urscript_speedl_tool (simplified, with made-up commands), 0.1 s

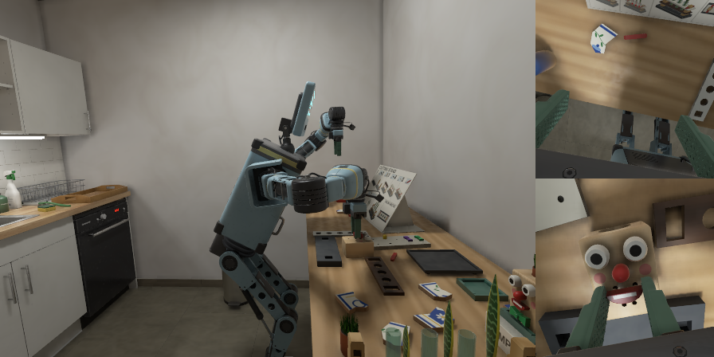R 311 365 1032, -1 100 0, -3 0 -100, 35. L 371 97 1541, 0 100 0, -11 0 -99, 110. Base. Camera 451, -1 14 99, 100 5 0

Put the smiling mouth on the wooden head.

right: speedl(in_tool([0.002, 0.000, 0.037, 0.00, 0.00, 0.00]), a=5)
right: rq_move(198)
left: speedl(in_tool([0.000, 0.000, 0.000, 0.00, 0.00, 0.00]), a=5)
left: rq_move(0)
set_base([0.000, 0.000, 0.00])
